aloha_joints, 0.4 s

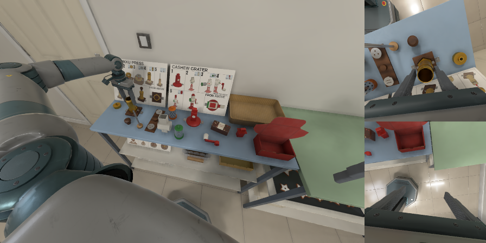R joints 87 72 -66 132 -76 106 -118, 416 -369 282, 0 0 -100, 0 -100 0, 128. L joints 89 80 -101 87 90 -78 -167, 507 650 97, 0 0 -100, -10 100 0, 61. Torso joints 739. Base. Head 29 50. Camera 122 38 640, 56 31 -77, 48 -88 0
[1.550, 1.404, -1.757, 1.524, 1.578, -1.361, -2.923, 0.48, 1.524, 1.253, -1.157, 2.298, -1.332, 1.854, -2.066, 1.00, 0.739, 0.000, 0.000, 0.000, 0.499, 0.871]

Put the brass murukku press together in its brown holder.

[1.544, 1.404, -1.751, 1.525, 1.576, -1.364, -2.782, 0.44, 1.524, 1.253, -1.157, 2.298, -1.332, 1.854, -2.066, 1.00, 0.739, 0.000, 0.000, 0.000, 0.499, 0.871]
